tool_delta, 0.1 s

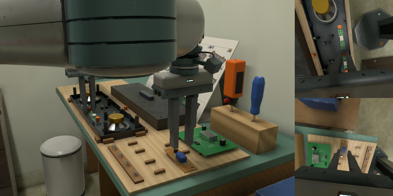R 79 298 592, 0 100 0, -90 0 -43, 30. L -206 328 913, 1 100 2, -89 1 -45, 17. Base. Camera 1167, 0 31 95, 100 1 0

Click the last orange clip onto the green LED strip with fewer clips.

R500500500 L500495473498501499500 B500500500
